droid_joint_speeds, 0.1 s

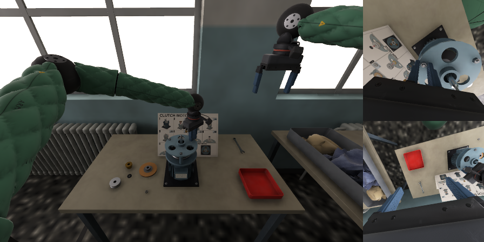R joints 133 59 -111 111 -65 98 -131, 663 -345 542, 0 0 -100, 0 100 0, 110. L joints 108 18 -114 97 105 -70 115, 760 -65 239, 0 0 -100, -67 74 0, 20. Torso joints 682. Base. Head 0 30. Camera 155 -4 705, 86 0 -51, 0 -100 0

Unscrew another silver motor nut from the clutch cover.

[0.00, 0.00, 0.00, 0.00, 0.00, 0.00, 0.00, 0.00, -0.09, 0.04, 0.12, 0.01, -0.10, -0.10, -2.05, 0.82, -0.002, 0.000, 0.000, 0.00, 0.00, 0.00]
